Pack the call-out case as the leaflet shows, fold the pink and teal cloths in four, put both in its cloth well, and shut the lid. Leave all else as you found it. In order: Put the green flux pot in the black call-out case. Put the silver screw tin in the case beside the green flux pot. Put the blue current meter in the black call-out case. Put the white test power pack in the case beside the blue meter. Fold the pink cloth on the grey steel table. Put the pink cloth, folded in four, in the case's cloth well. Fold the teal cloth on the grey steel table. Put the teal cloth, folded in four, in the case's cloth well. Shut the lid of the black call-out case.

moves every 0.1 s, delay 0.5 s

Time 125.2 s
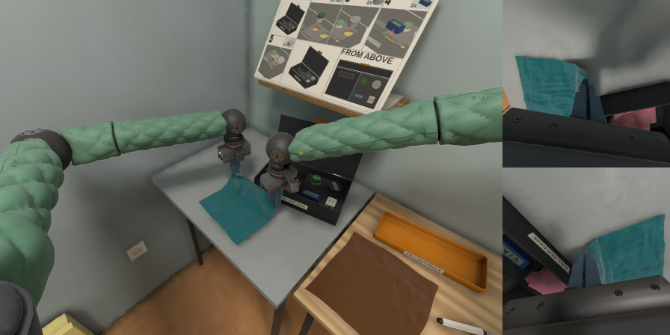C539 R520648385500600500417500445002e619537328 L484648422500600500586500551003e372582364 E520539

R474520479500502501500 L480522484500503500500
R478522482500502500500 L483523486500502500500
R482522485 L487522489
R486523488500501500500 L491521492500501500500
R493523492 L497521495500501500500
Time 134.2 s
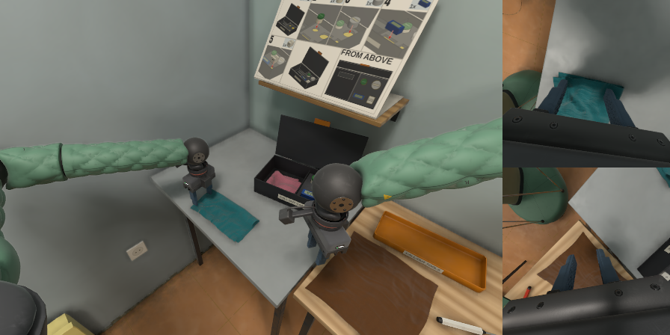C539 R538629327500600500476500597035e649519303 L454663406498600499560502580063e348581345 E520539

L512492488501468500500
L512492487501468500505
L513492487501467500500
L513491488501467499500
L512492488501468499500e507502506
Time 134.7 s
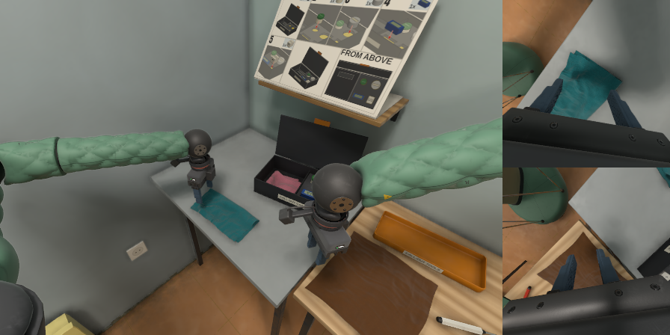C539 R538629327500600500476500597035e649519303 L458655402499600498524502597077e348579346 E520539

L512493488500469500504
L512492488500470500500
L511492489501471500500
L508494492501479500500
L506496494500487500500
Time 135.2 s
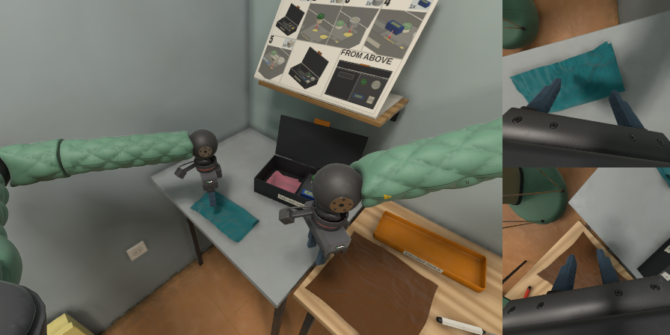C539 R537629327500600500476500597035e649519303 L465651395500600500459500591082e349581347 E520539

hold
L501498498500498500500
hold
hold
L503506500
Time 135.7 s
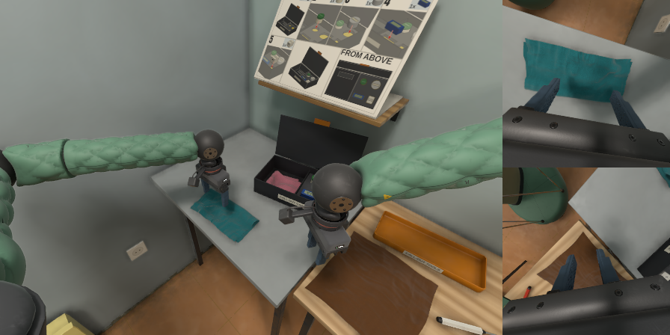C539 R537629327500600500476500597035e648519303 L470649391500600501424499565086e352583349 E520539

L506515500
L509526501
L510531502500500499500
L507529501
L503524500500499500500e509511504
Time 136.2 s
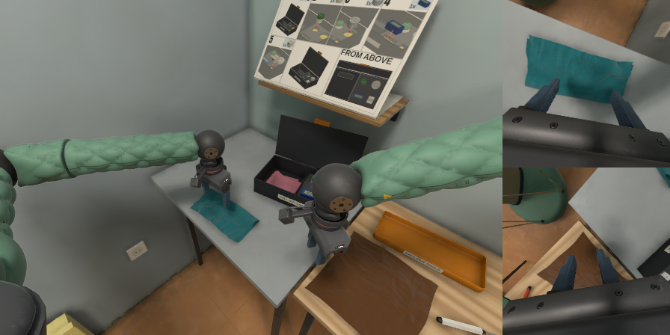C539 R537629327500600500476500597035e649519303 L470650391500600501423500564086e352583349 E520539

L502518498e508508504
L501514498500499500489e506507503
L500508498
L500502499500501500482
hold
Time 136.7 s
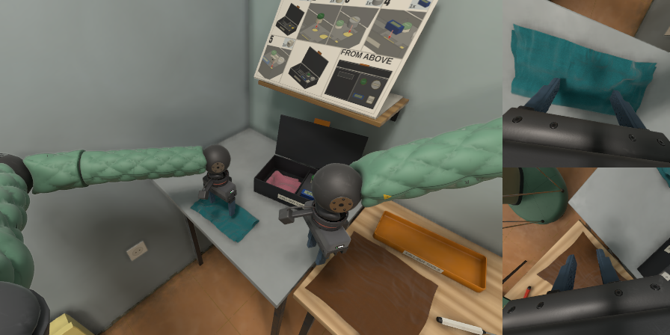C539 R537629327500600500476500597035e648519303 L474665392500600500422500563086e356590350 E520539

L500502499500501500490
L500502499500502500490
L500502498500502500490
L500502498500502500490
L500502498500502500490
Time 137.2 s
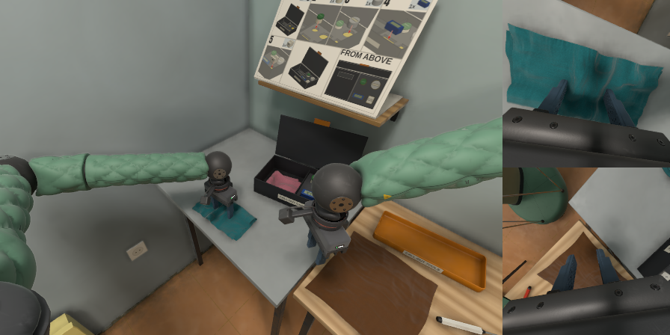C539 R537629327500600500476500597035e648519303 L474668392500600500423500563062e357591351 E520539

L500502498500501500490
L500502498499501500490
L500502498499502500490
L500502498500502500490
L500502498500501500490
